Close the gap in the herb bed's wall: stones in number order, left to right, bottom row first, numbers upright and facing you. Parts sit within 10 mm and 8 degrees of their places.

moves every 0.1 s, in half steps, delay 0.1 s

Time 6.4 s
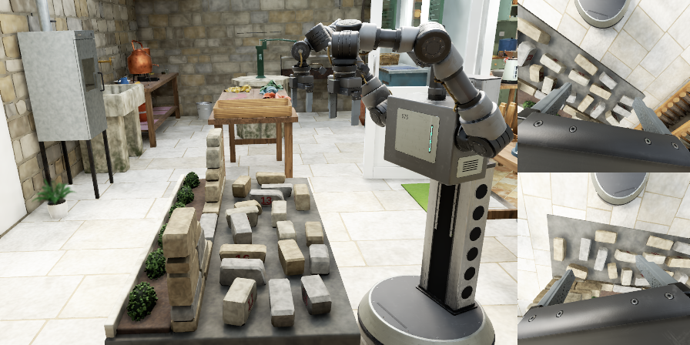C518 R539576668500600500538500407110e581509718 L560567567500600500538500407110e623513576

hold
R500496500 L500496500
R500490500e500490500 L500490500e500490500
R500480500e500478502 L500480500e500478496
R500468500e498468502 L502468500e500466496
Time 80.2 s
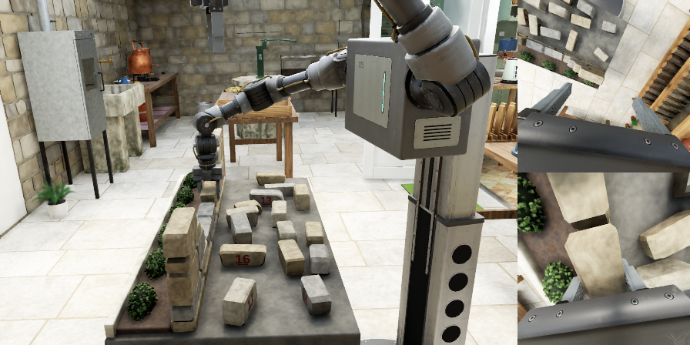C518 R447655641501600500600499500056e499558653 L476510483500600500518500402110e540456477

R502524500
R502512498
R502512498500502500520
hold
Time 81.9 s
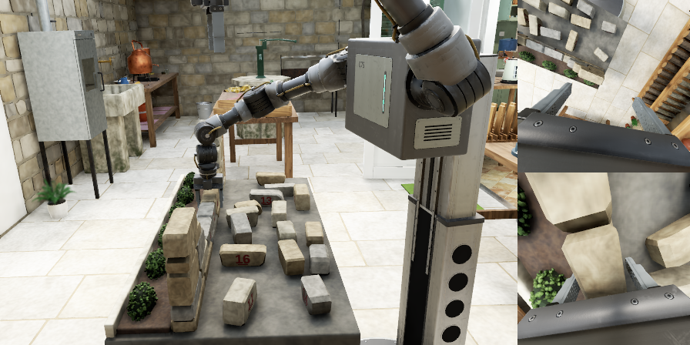C518 R447664641500600500600500499076e499563648 L476510483500600500518500402110e540456477

R500444500e499460528
R502408502
R512390503500500500503
R536402508
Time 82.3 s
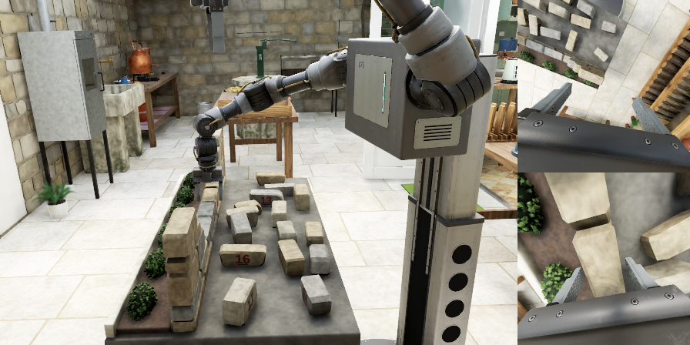C518 R447654641500600500600500499076e499556654 L476510483500600500518500402110e540456477

R563432515
R597472525500500498500
R623502530
R636520533
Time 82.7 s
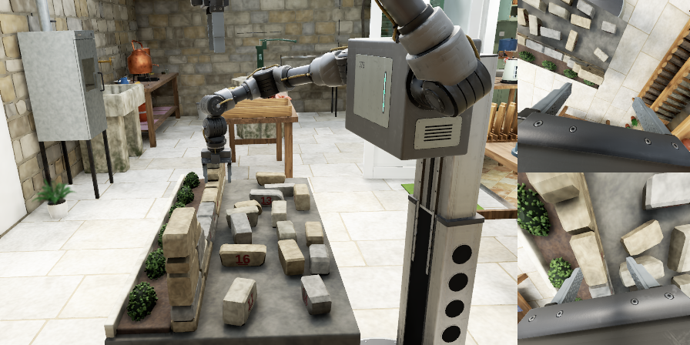C518 R459639644499600500600501499079e509548669 L476510483500600500518500402110e540456477

R640524535
R640524533
R640524533
R641524531
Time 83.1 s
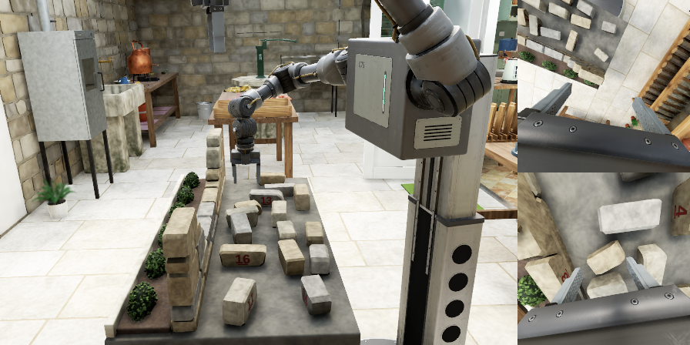C518 R483643651500600501600500499079e529546684 L476510483500600500518500402110e540456477

R642524533
R640524533
R636522533
R623520528
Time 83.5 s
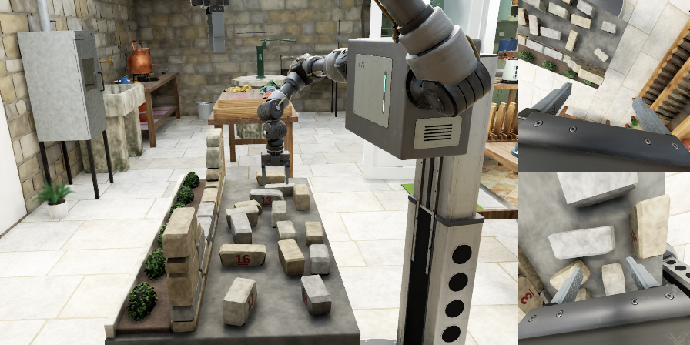C518 R516649658500600501600500499079e547540693 L476510483500600500518500402110e540456477

R601516525
R567512517
R538506508
R516502503500498500500
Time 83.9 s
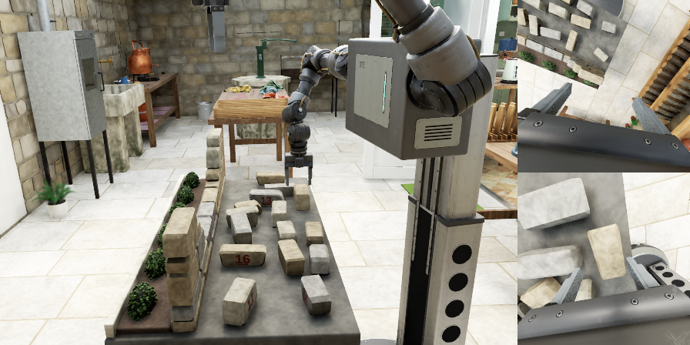C518 R536652663500600500600500499079e557533696 L477510483500600500518500402110e540456477

hold
hold
hold
R502516500
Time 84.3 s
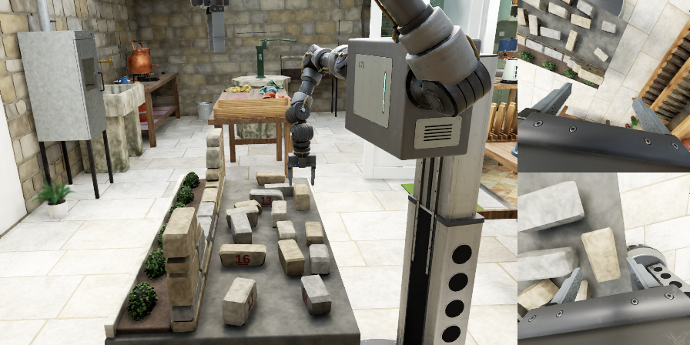C518 R539653664500600500600500500079e558532696 L476510483500600500518500402110e540456477

R504532500
R504542500498500498500
R500540502
R500538500500500500500
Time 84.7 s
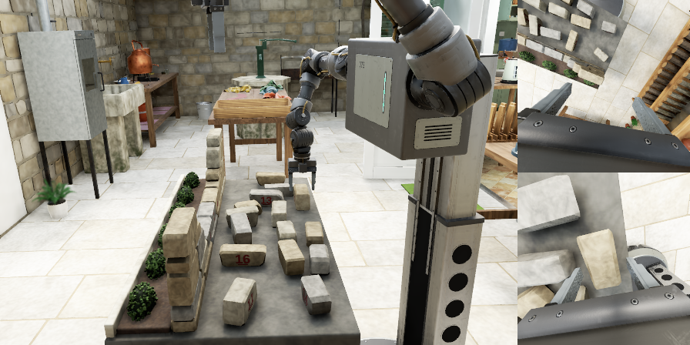C518 R539658664500600500600500500079e556536695 L476510483500600500518500402110e540456477

R502538498
R502540500
R500538500500500500465
R500524500
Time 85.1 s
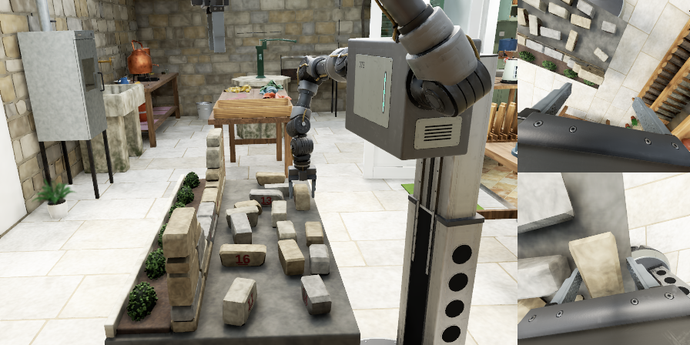C518 R539666664500600500600500500079e552542694 L476510483500600500518500402110e540456477

R500512498
hold
hold
hold
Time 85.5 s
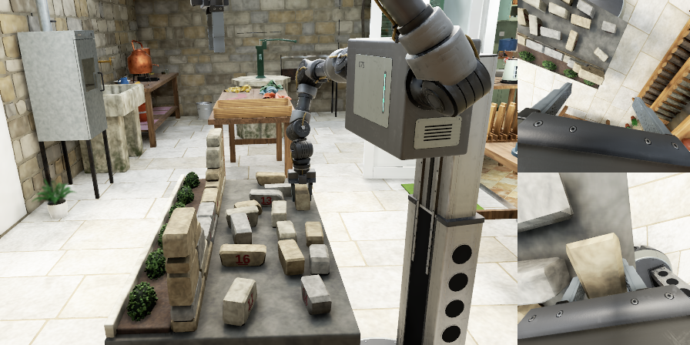C518 R539670664500600500600500500056e551545693 L476510483500600500518500402110e540456477

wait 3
R502476498
R498450494500498500500
R485422479500492502500
R474404461500482500500
